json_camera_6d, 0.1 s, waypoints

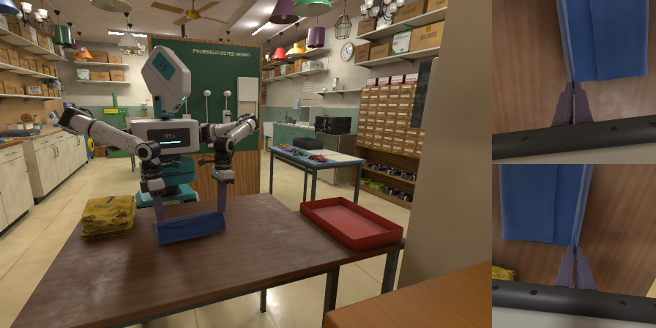R -305 206 872, 8 97 24, 47 17 -86, 4. L -99 181 978, -4 98 18, -47 -18 86, 4. Base. Camera 1306, 0 -97 -24
{"right": {"position": [-0.305, 0.206, 0.872], "rotation": [0.878, -0.176, 0.445, 0.472, 0.173, -0.864], "gripper": 0.004}, "left": {"position": [-0.099, 0.181, 0.978], "rotation": [-0.881, 0.044, -0.470, -0.470, -0.176, 0.865], "gripper": 0.004}, "base": [0.000, 0.000, 0.000]}

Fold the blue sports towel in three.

{"right": {"position": [-0.311, 0.202, 0.881], "rotation": [0.879, -0.175, 0.444, 0.473, 0.184, -0.862], "gripper": 0.006}, "left": {"position": [-0.104, 0.177, 0.988], "rotation": [-0.882, 0.039, -0.470, -0.468, -0.190, 0.863], "gripper": 0.006}, "base": [0.000, 0.000, 0.000]}
